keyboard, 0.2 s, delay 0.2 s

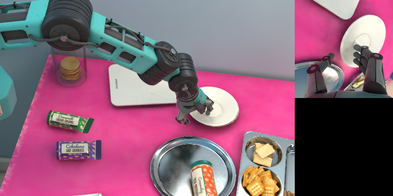R 183 1045 879, 28 94 22, 75 -35 56, 44, tips 0 -30 122, 19 29 123, 0 29 123, -19 29 123. Camera 1090, 4 74 67, 100 -5 0

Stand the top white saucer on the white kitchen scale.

> a2 w9 k2 e5 j4
